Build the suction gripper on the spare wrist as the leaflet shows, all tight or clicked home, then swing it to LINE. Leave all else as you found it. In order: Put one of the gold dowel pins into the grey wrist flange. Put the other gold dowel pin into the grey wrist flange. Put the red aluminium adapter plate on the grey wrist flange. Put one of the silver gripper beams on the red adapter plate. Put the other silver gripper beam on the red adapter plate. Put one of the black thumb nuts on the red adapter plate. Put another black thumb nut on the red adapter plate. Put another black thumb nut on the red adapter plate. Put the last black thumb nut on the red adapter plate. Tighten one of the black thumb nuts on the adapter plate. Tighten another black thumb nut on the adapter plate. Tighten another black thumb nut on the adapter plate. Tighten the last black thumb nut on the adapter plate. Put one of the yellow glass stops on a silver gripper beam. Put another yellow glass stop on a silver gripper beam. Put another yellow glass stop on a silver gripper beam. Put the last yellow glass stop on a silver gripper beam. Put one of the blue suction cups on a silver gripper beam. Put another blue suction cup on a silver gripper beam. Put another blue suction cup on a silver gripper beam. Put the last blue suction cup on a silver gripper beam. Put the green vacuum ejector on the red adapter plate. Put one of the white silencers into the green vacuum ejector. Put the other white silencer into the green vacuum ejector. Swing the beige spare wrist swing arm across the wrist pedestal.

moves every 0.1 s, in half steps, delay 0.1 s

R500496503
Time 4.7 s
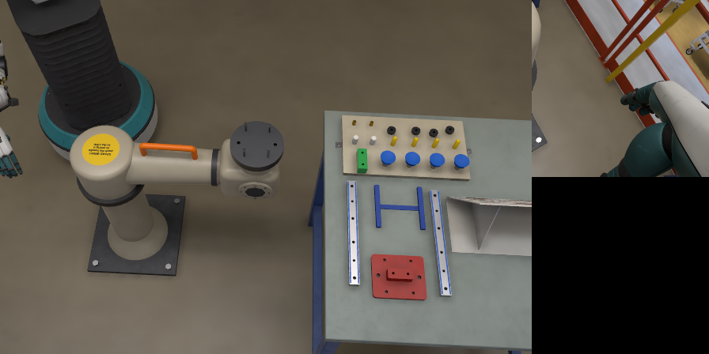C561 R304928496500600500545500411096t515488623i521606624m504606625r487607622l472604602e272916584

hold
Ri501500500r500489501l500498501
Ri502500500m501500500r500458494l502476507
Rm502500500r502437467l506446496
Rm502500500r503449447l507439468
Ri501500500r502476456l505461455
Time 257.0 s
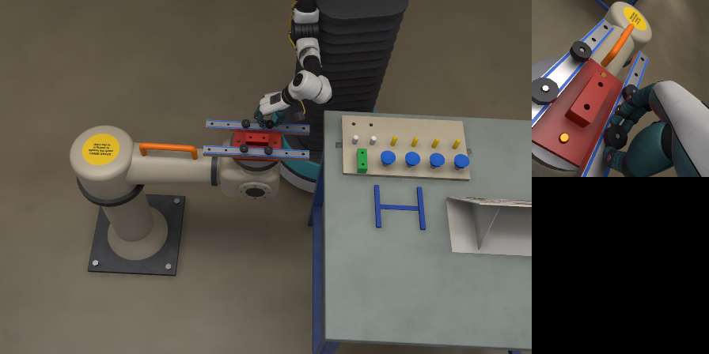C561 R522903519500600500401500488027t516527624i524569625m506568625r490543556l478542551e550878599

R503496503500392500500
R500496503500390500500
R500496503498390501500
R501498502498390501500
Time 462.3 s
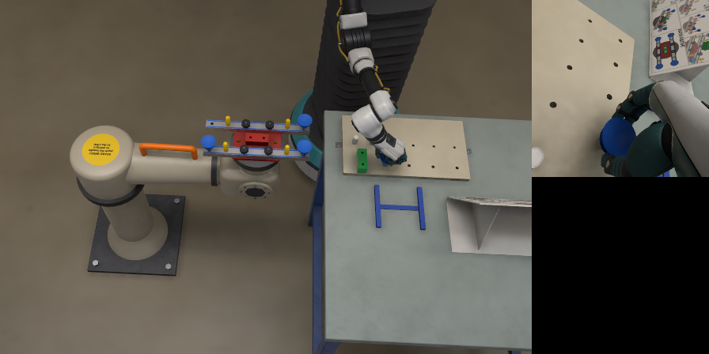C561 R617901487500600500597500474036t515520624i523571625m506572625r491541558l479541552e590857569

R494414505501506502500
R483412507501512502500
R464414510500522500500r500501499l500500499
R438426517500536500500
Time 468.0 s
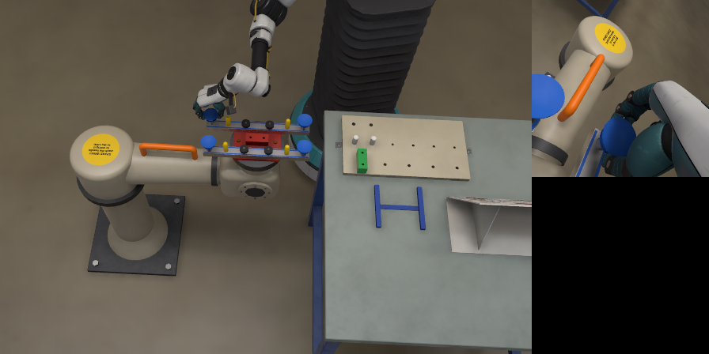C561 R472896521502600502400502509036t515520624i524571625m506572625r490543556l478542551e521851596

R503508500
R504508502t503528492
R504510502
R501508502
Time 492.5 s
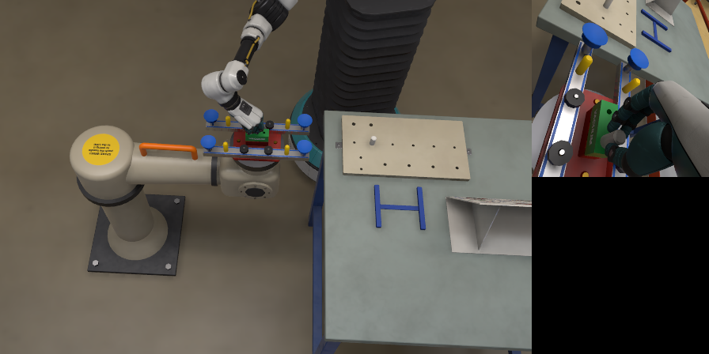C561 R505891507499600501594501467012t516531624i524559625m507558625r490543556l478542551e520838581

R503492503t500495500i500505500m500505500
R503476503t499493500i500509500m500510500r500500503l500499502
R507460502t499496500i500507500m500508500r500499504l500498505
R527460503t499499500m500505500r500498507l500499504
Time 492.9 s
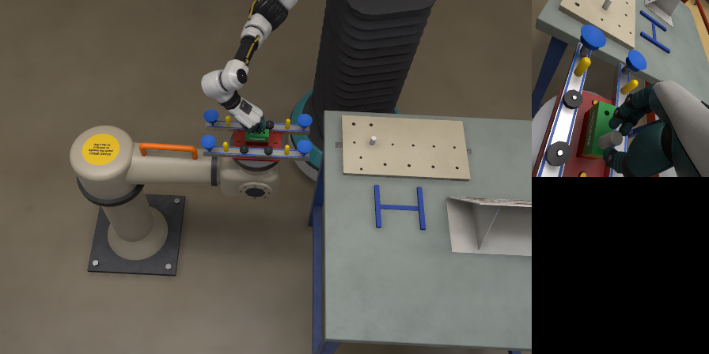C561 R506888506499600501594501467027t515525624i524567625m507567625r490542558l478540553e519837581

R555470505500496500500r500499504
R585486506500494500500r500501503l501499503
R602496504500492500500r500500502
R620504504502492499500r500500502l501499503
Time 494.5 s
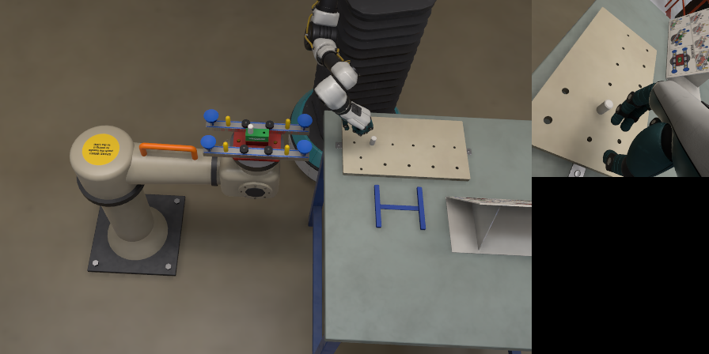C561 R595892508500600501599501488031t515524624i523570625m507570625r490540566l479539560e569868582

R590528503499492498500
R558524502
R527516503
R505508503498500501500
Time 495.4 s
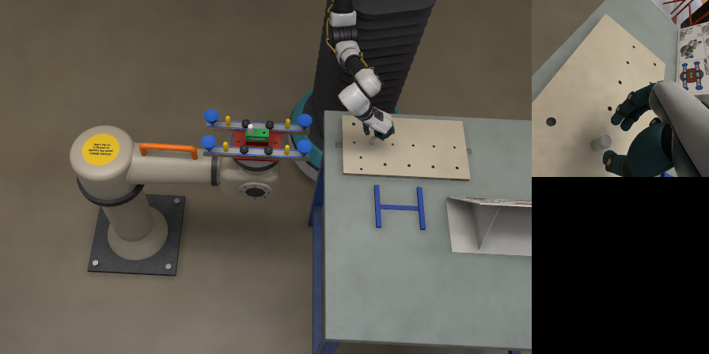C561 R608898508500600500600500492032t514523624i523570625m507571625r490540566l479539560e582869583

R501538502
R501536504t501504500i500496500m500495500
R503526503
R503514503i500496500m500495500
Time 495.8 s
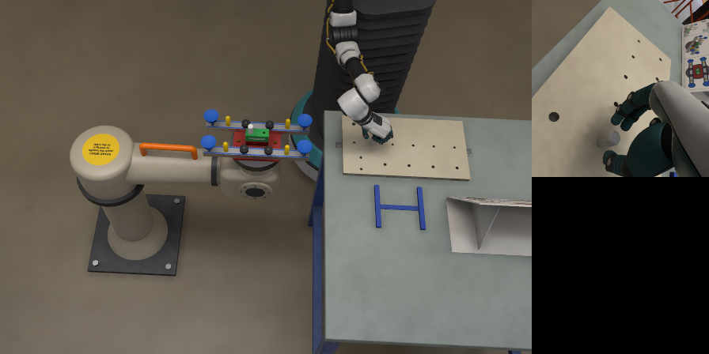C561 R608906508500600500600500492028t515525624i523568625m507568625r490540566l479539560e582869584

R501504502t500503500i500495500m500495500
Rt500503500m500495500
Ri500495500m500495500
Rt500503500i500495500m500495500
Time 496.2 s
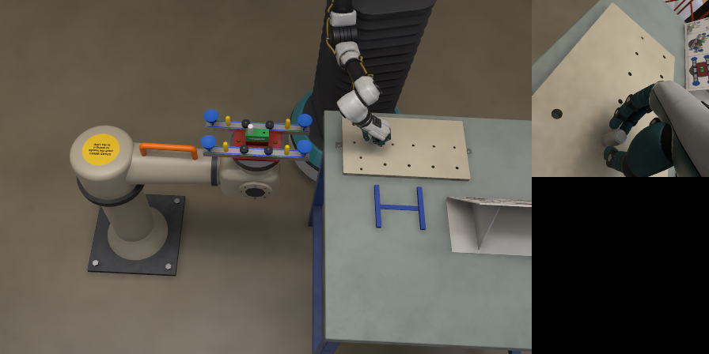C561 R608907508500600500600500492018t515529624i523562625m507562625r490540566l479539560e582870584

Rt500503500i500495500m500495500
Rt500503500i500495500m500495500
Rt500499500i500498500m500499500
Rt500506499i500498499m499497499r500500499l500500499
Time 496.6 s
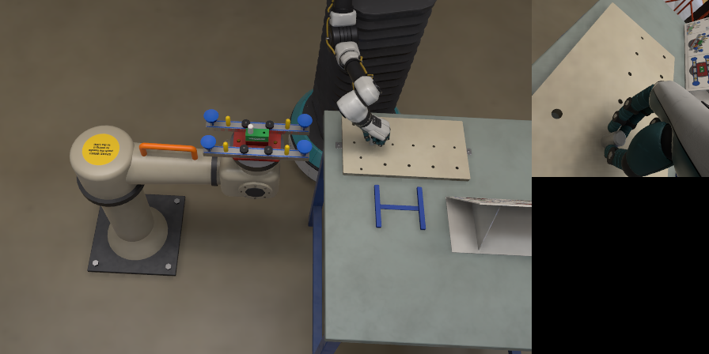C561 R608907508500600500600500492013t515530624i524558626m507558626r490540566l479539560e582870584

Rt501512497i499496498m499495497r500500497l501500498
Rt501517495i499494497m499493496l501500497
Rt501515495r500500497
R501498502t501515495i499492497m500492496r500500497l501500497
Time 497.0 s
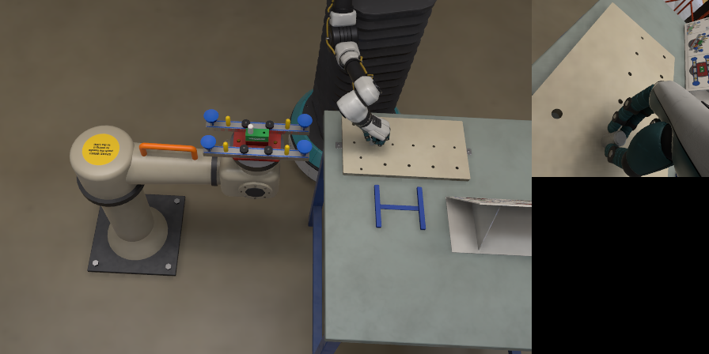C561 R608907508500600500600500492010t515532624i524557625m506557625r490540563l479539557e582870584

Rr500500497
Rr500500497l501501498
Ri498492498r500500497l500500498
hold
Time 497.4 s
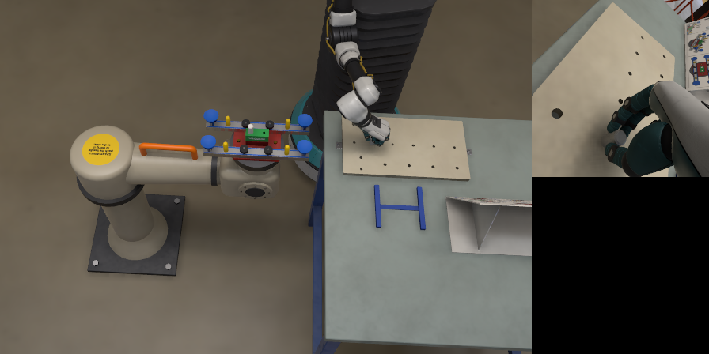C561 R608907507500600500600500492010t516532624i524557625m506558625r490540560l480539554e582869584

Rr500501497l500500498
R500482503
R498454501
R484434500r499501499l500501499
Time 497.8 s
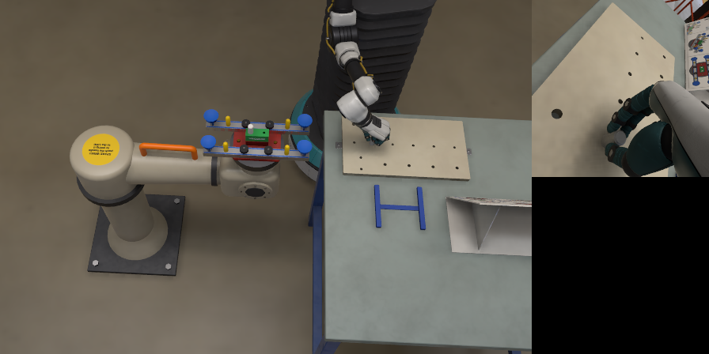C561 R608906508500600500600500492010t516532624i524557626m506558625r490541557l479539552e582869584

R459430502500502500500
R428442502500504500500
R402454501500506500500r500501499l500501500
R387468501502506499500
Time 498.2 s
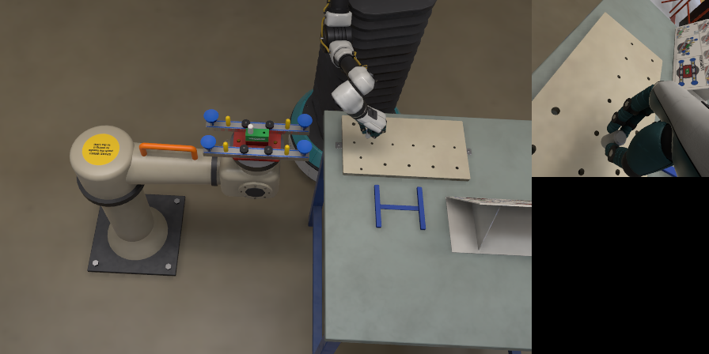C561 R598894507500600499600500490010t515532624i524557626m506558625r490542557l479540551e569868582

R378476500502508499500
R374478501500508500500
R374478501500506500500
R371480501500506500500
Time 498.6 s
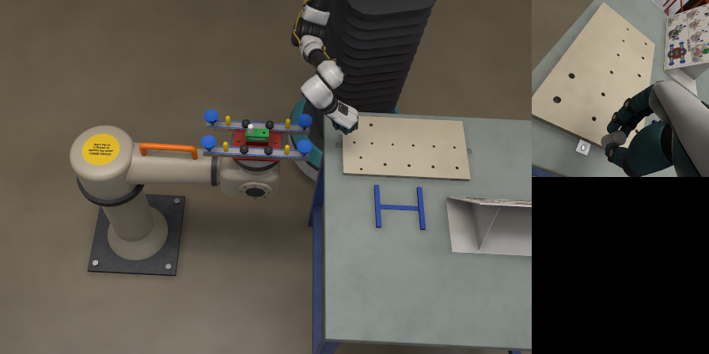C561 R573889507500600500599500485010t515532624i524557626m506558625r490542556l478541551e544861584

R371480501500508500500
R372480500500508500500
R372480500500508500500
R375480500500506500500
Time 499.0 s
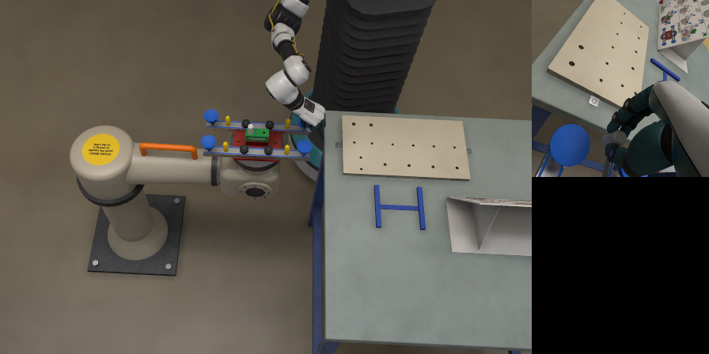C561 R547886507500600500598500480010t515532624i524557626m506558625r490542556l478541551e526850586

R381482501498506501500
R391488500498506501500
R402498501501506502500
R430508502501504502500
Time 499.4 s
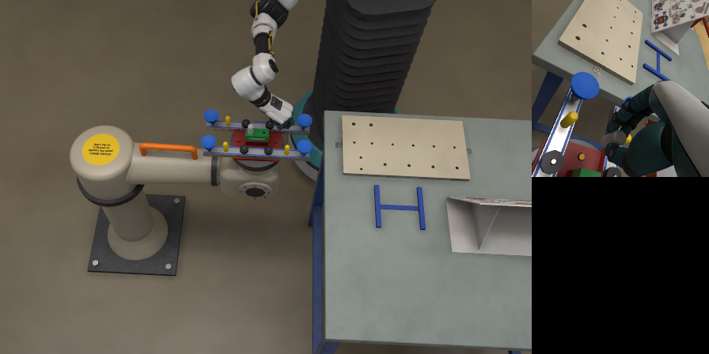C561 R523884506500600500597500476010t515532624i524557626m506558625r490542556l478541551e519841585

R467512502
R494510502
hold
hold
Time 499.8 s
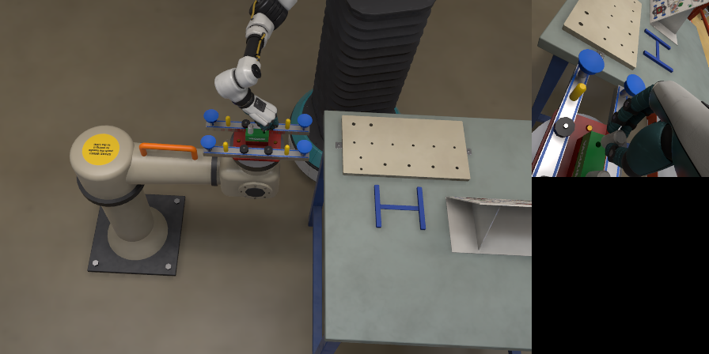C561 R517886506500600500597500475010t515532624i524557626m506558625r490542556l478541551e520840583

hold
hold
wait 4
R504500502501500502500
R504502502504500505500
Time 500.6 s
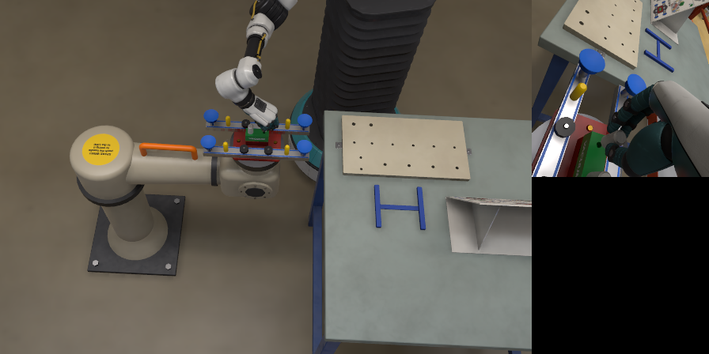C561 R517886506499600500597501475010t515532624i524557626m506558625r490542556l478541551e520840583

R504504502504500507500
R503506503504500507500
R503508503i498491496m499492497r500501500l500501499
R503508503
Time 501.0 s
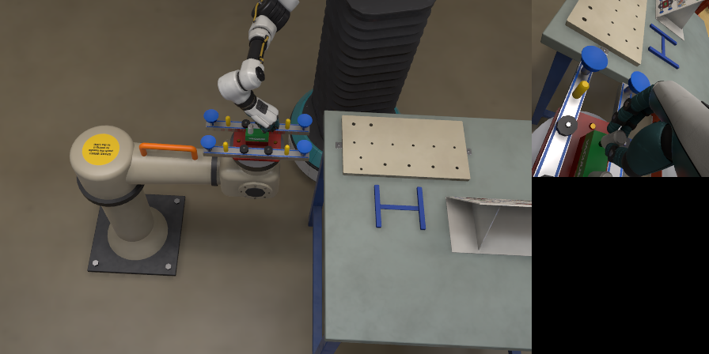C561 R517888506496600503597505475010t515532624i524557626m506558625r490542556l478541551e522841582

R503504503
Rt502513496i498493497m500494497
Rt502511497i498494498m500495498
hold
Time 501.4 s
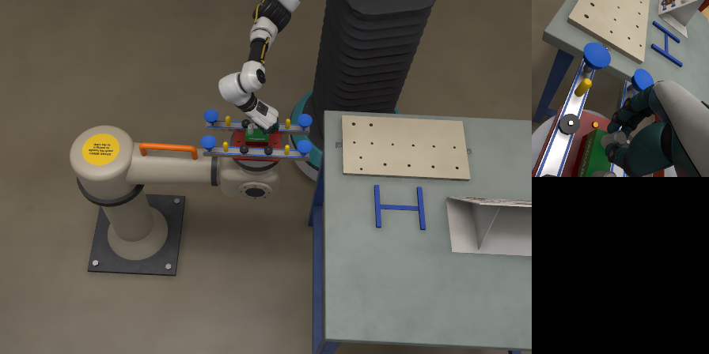C561 R517890506495600503597505475010t515532624i524557625m506557625r490543556l478542551e522842582

Ri499494498
R503500503
R503506503
R503512503
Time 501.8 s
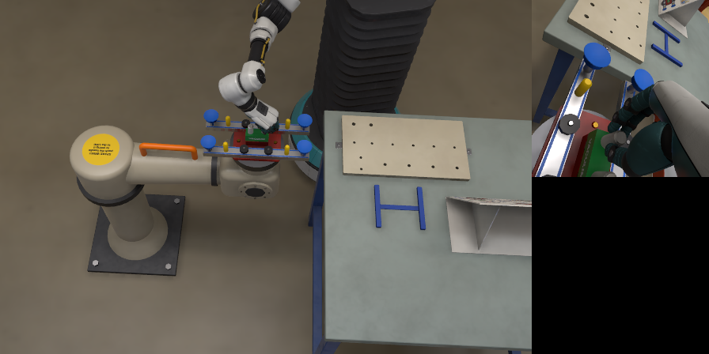C561 R517890506495600503597505475010t516532624i524557625m506557626r490543556l478542550e523842582

R501514502
R501512502
Rt501512497i499493498m500494498
R504508502501500502500t501514496
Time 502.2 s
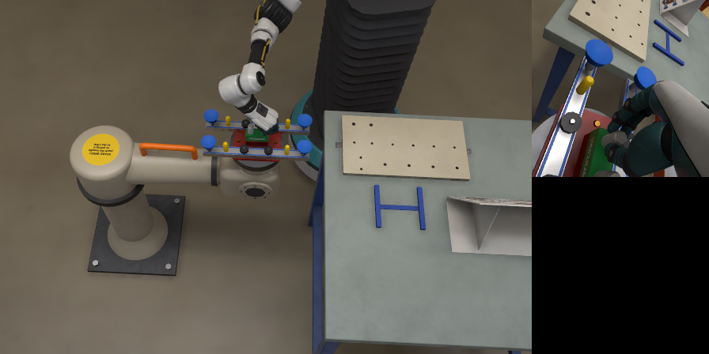C561 R517892506495600503597505475010t516532624i524556625m506557625r490543556l478542550e523842581

Rt501516495i498492497m500494497
hold
R503506503
R503498503m500494498
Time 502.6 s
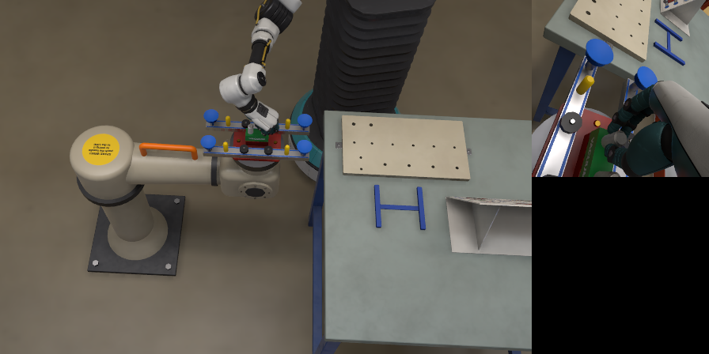C561 R517892506495600503597506475010t516531624i523556625m506557625r490543556l478542550e524843581

R503492503
R501492502
hold
R504492502
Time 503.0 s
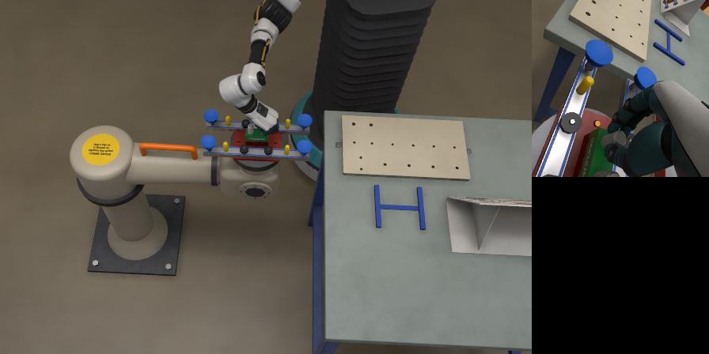C561 R517891506495600504597506475010t516532624i523556625m507557625r490543556l478542550e523842581

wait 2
R503496503t500508498i499496499m500497499
Rt500501500i500500501m500500501
Rt500498500i500502500m500502500
R503494503t500496500i500504500m500504500
R501478502t500493499i500511499m500511499r500499502l500499501
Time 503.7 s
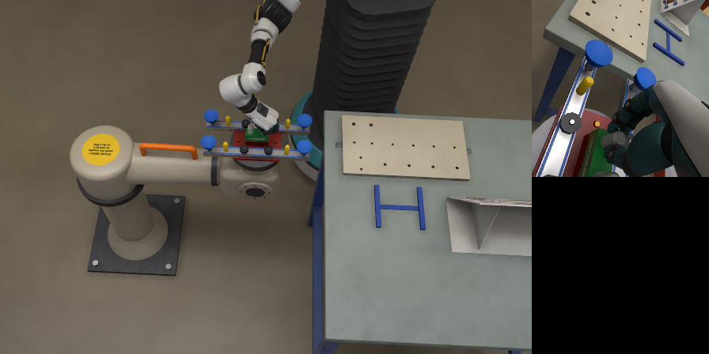C561 R517891506495600503597506475014t516529625i523558626m507558626r490543556l478542550e523842582

R504460502500504500500t499500500i500504500m500505500r500500503
R522456504500524500500t500497500i500507500m500507500r500498506l501498505
R546466510499544498500i500505500m500505500r500499504l501499504
R566482514499564498500t500498500m500504500r500500503l501498504
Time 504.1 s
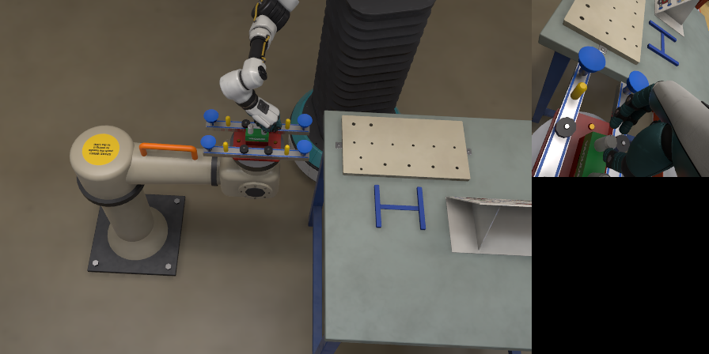C561 R519885506495600504594506465026t515526624i523566625m507567626r490542561l478540554e517841588

R578492517497572497500t500497500i500504500m500504500r500500502l500499504
R582500521497574497500r500500502l500499504
R580502528496572498500r500500502l500500503
R574504539496568498500t500497500i500503500m500503500r500500502
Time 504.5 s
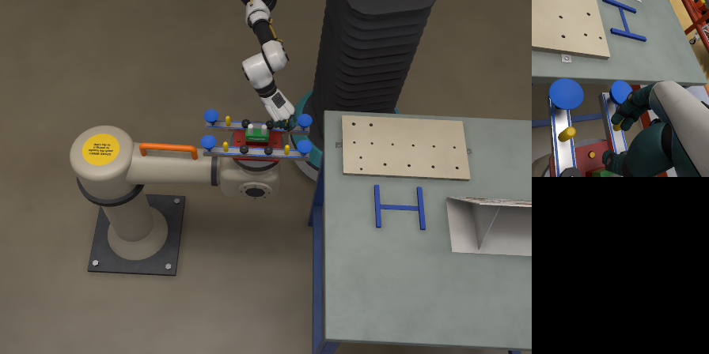C561 R534884510497600505567505426034t515523624i523571625m507572626r490542564l478539559e509840605

R572506552496564498500
R571506563496560498500t500496500i500504500m500504500r500499501
R566504572496556498500
R557504578496550498500r500499501
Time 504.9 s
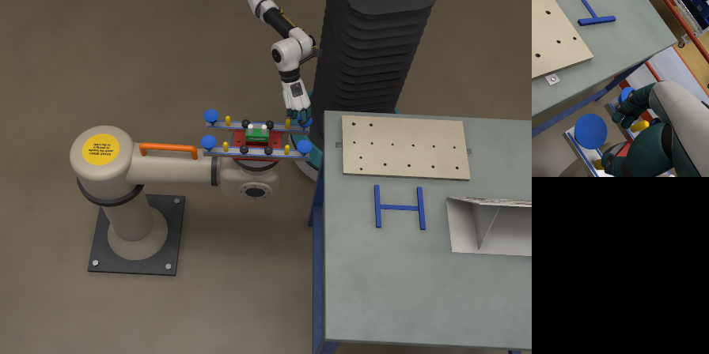C561 R548886521500600502530502404040t515519624i523574625m507575626r490541565l478539559e509845618

R548504573497542500500t500498500i500501500
R535502552498530501500t500499500
R522500531500518503500
hold
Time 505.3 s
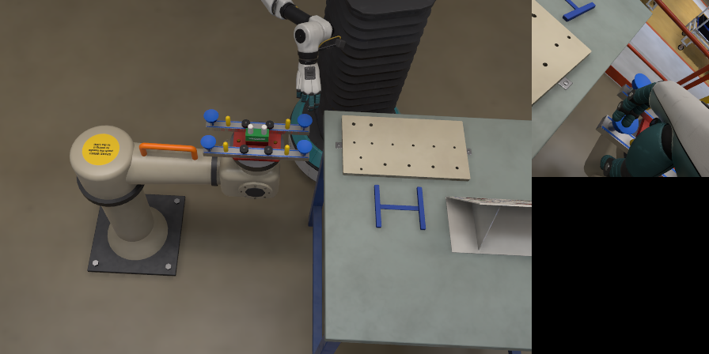C561 R556886534500600499504499400043t515518624i523576625m507576626r490540566l478539559e522860629

hold
hold
hold
hold
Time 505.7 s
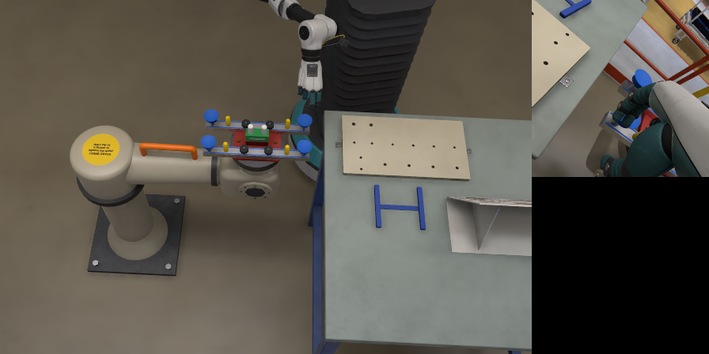C561 R556887534500600500502500400043t515518624i523576625m507576626r490540566l478539559e523861629

hold
hold
R506500498
hold
hold
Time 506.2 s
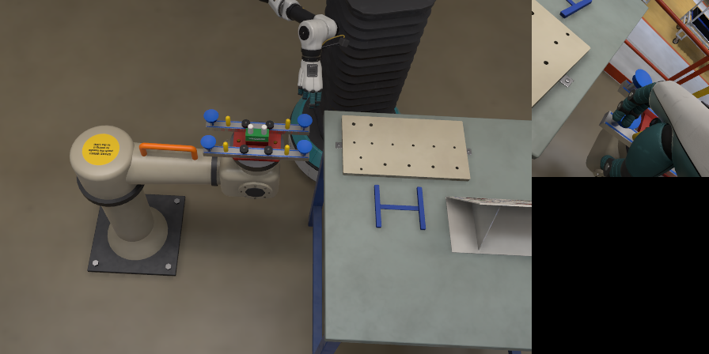C561 R557887534500600500502500400043t515518624i523576625m507576626r490540566l478539559e524862629

R503498497500500500500
hold
hold
B500498500
B500495500
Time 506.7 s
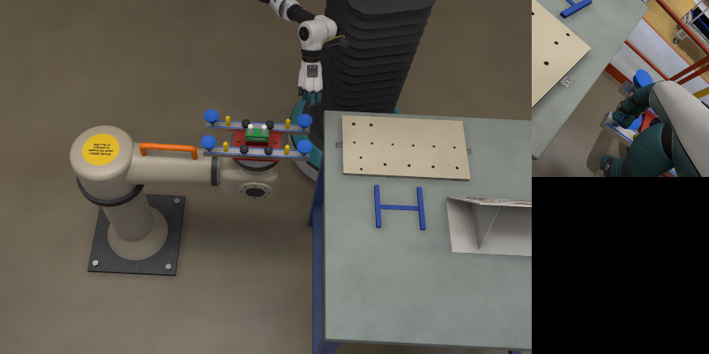C561 R556887534500600500502500400044t515518624i523576625m507576626r490540566l478539559e524861629

B500491501
B499487501
B499483501
B499479501
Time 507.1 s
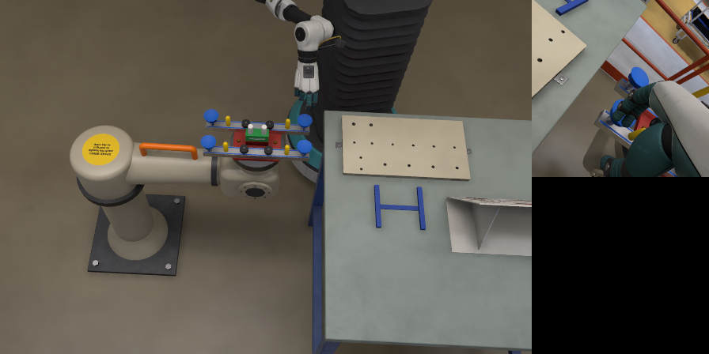C561 R552887533500600500503500400044t515518624i523576625m507576626r490540566l478539559e518861628

B499475501
B499471501
B499468502
B498465502
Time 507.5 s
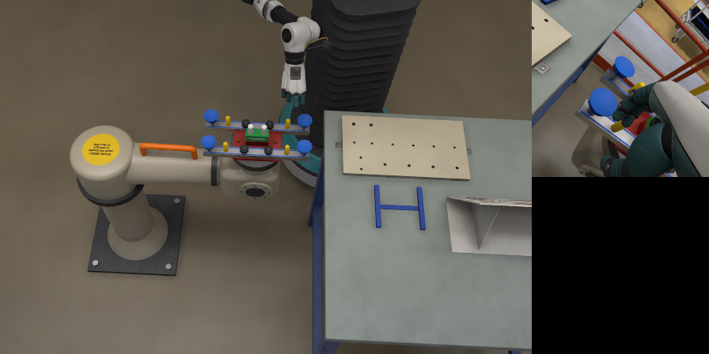C561 R540887531500600500503500400044t515518624i523576625m507576626r490540566l478539559e506861625

B498463502
B499460502
B499458502
B498455502
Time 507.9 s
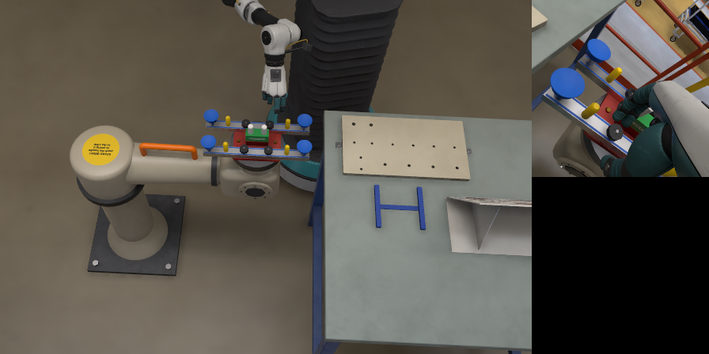C561 R524887528500600500504500400044t515518624i523576625m507576626r490540566l478539559e489861622

B498453503
B498452503
B498450502
B498450502
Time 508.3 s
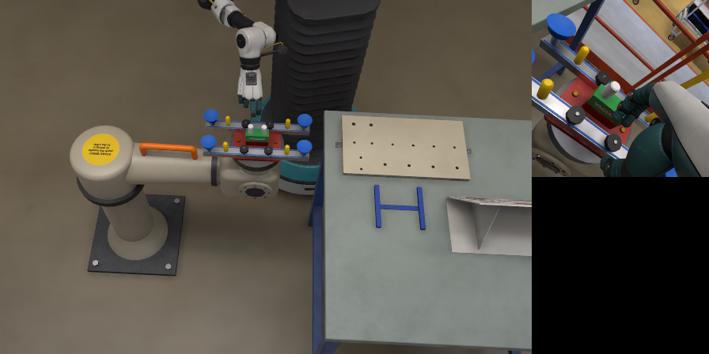C561 R504887525500600500504500400044t515518624i523576625m507576626r490540566l478539559e469861619

B498450503
B498450503
B498449503
B498450503
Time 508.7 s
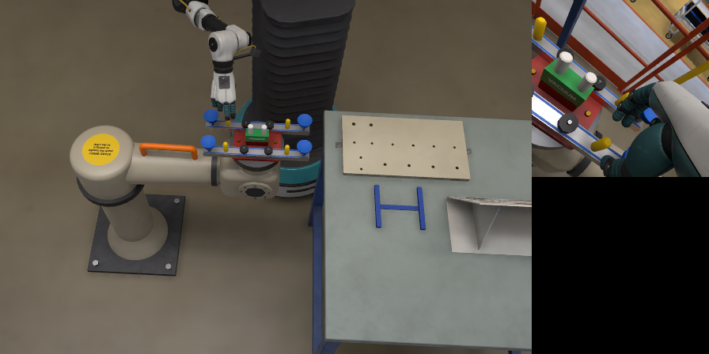C561 R483887521500600500505500400044t515518624i523576625m507576626r490540566l478539559e448861614

B498451502
B498452502
B498454502
B498457503
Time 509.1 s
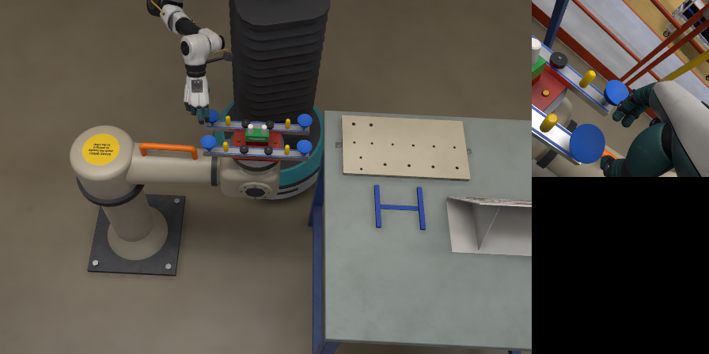C561 R463887517500600500506500400044t515518624i523576625m507576626r490540566l478539559e427862610

B498459503
B499461502
B499464501
R504498499 B499466502
